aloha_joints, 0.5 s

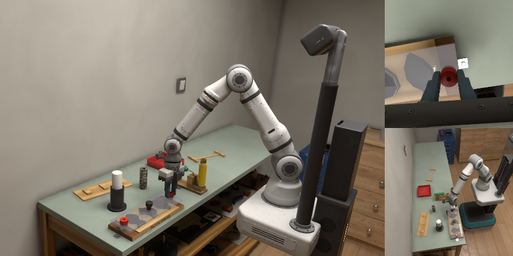R joints -31 30 117 0 33 -143, 458 239 857, -1 0 -100, -10 -99 0, 28. Torso joints 474. Base. Camera -323 1311 1564, 52 -80 -29, -82 -56 8
[-0.540, 0.525, 2.045, 0.003, 0.577, -2.503, 0.25, 0.474, 0.000, 0.000, 0.000]

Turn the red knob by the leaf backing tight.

[-0.539, 0.525, 2.047, 0.002, 0.575, -1.259, 0.23, 0.474, 0.000, 0.000, 0.000]
